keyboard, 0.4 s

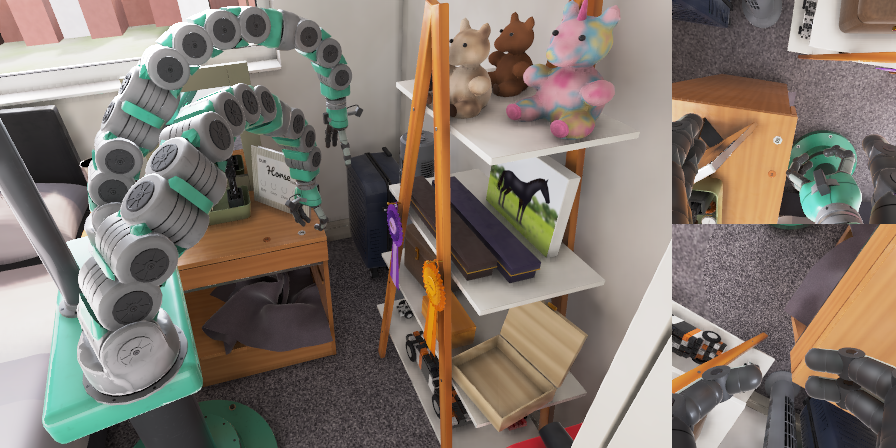R -126 795 1114, 0 100 -2, -76 1 65, 31, tips 0 -25 130, 12 23 131, -12 23 131. L -27 604 1236, 0 100 0, 35 0 -94, 126, tips 0 75 145, 12 -74 147, -12 -74 147. Camera 1519, -4 58 82, 100 6 0

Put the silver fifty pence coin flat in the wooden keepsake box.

R> a35 f25 w60 x1
